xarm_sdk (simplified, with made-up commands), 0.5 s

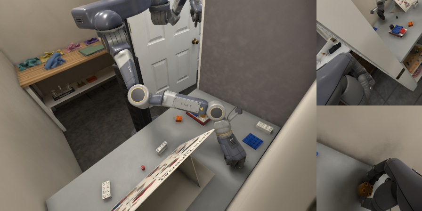R 688 -317 22, 0 -1 -100, 85 -52 1, 28, tips 15 23 124, 24 66 126, 7 66 125, -10 40 66, -21 39 60. L 282 301 349, 1 0 -100, -77 64 0, 0, tips 21 -44 80, 17 -48 125, 6 -43 75, -10 -41 66, -23 -38 59. Base. Camera 649 -700 651, -45 58 -67, 85 51 -13
right.set_servo_cartesian([687.9, -317.5, 22.0, 179.7, 0.2, 58.7])
right.set_gripper_position(251)
right.move_thumb(14.9, 22.8, 124.3)
right.move_index(23.8, 65.7, 125.8)
right.move_middle(6.7, 66.5, 125.2)
right.move_ring(-9.7, 40.0, 65.7)
right.move_little(-21.4, 38.6, 59.6)
left.set_servo_cartesian([282.2, 300.8, 348.8, -179.8, 0.2, -129.9])
left.set_gripper_position(0)
left.move_thumb(21.0, -43.9, 80.3)
left.move_index(17.1, -48.3, 124.7)
left.move_middle(6.1, -43.5, 74.7)
left.move_ring(-10.4, -40.6, 65.8)
left.move_little(-22.6, -38.4, 59.4)
base.move(0.0, 0.0, 0.0)

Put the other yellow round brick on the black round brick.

right.set_servo_cartesian([687.8, -317.5, 21.7, 179.7, 0.2, 58.7])
right.set_gripper_position(85)
right.move_thumb(17.0, 48.0, 117.4)
right.move_index(21.8, 53.2, 121.7)
right.move_middle(5.7, 54.9, 120.6)
right.move_ring(-9.7, 40.0, 62.7)
right.move_little(-20.4, 38.6, 56.6)
left.set_servo_cartesian([282.1, 300.7, 348.9, -179.8, 0.2, -129.9])
left.move_thumb(21.8, -44.7, 80.7)
left.move_index(16.9, -48.3, 125.0)
left.move_middle(6.0, -43.2, 74.8)
left.move_ring(-10.4, -40.4, 66.1)
left.move_little(-22.5, -38.4, 59.3)
base.move(0.1, 0.1, 0.0)
